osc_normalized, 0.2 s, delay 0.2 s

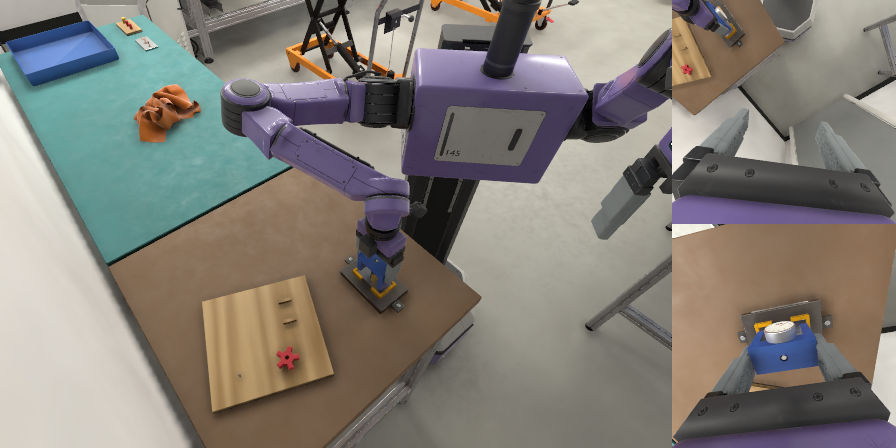R 361 -217 86, 0 0 -100, 70 71 0, 79. L 530 63 460, 0 0 -100, 0 100 0, 94. Base. Camera 825 -265 787, -63 -6 -78, -10 100 1

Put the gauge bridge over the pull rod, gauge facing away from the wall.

[-0.004, 0.005, -0.027, 0.000, 0.000, 0.000, -0.46, 0.000, 0.000, 0.000, 0.000, 0.000, 0.000, -1.00, 0.000, 0.000, 0.000]
